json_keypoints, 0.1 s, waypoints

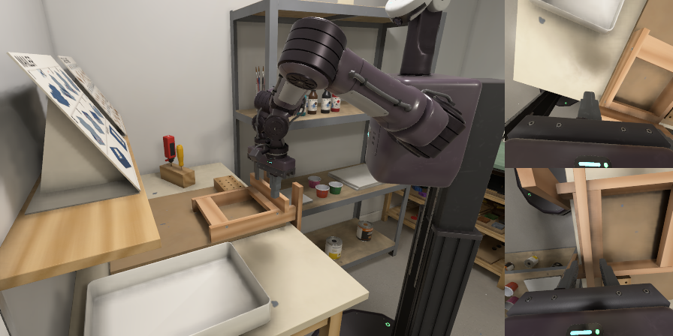R 487 -153 147, 0 0 -100, 78 62 0, 40. L 403 90 193, 0 -1 -100, 81 -59 1, 0. Base. Camera 294 861 574, 21 -91 -36, -97 -22 -1
{"right": {"points": [486.8, -153.1, 266.9, 463.8, -171.8, 146.8, 510.7, -134.3, 147.0]}, "left": {"points": [403.2, 90.7, 313.3, 411.6, 83.7, 193.4, 395.4, 95.4, 193.2]}, "base": [0.0, 0.0, 0.000]}

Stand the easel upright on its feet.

{"right": {"points": [472.9, -134.9, 263.5, 449.6, -153.5, 143.4, 496.4, -116.0, 143.5]}, "left": {"points": [401.4, 141.5, 323.9, 408.8, 135.1, 203.9, 392.9, 147.3, 204.0]}, "base": [0.2, 0.0, 0.000]}
